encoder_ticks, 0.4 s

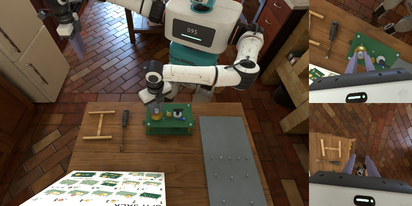R joints 132 62 -112 81 -74 108 -101, 450 -441 279, 0 0 -100, -88 -48 0, 40. L joints 99 8 -93 75 -81 90 -51, 490 -6 132, 0 0 -100, -88 48 0, 25. Torso joints 372. Base. Camera 844 210 812, -47 -30 -83, -49 87 -3
3550,2757,773,2966,1208,3281,897,40,3178,2135,986,2905,1131,3077,1464,25,372,0,0,2048

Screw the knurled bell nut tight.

3550,2757,773,2967,1208,3281,898,40,3165,2137,1006,2907,1113,3089,1069,17,372,0,0,2048
